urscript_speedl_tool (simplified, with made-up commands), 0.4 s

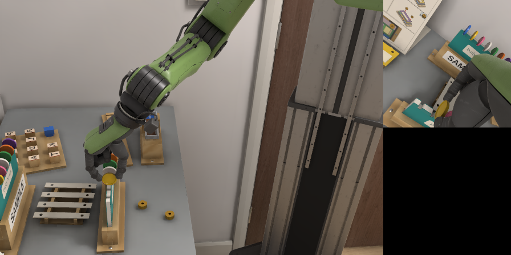R -149 618 758, 8 100 4, -99 9 -13, 14, tips 15 26 124, 16 67 125, 7 44 63, -10 42 56. Base. Camera 787, 3 54 84, 100 -5 0

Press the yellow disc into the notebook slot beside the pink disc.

speedl(in_tool([0.001, 0.002, 0.007, 0.01, 0.00, 0.00]), a=5)
rq_move(255)
set_thumb([0.000, 0.000, 0.000])
set_index([0.000, 0.000, 0.000])
set_middle([0.000, 0.000, 0.000])
set_ring([0.000, 0.000, 0.000])
set_base([0.000, 0.000, 0.000])
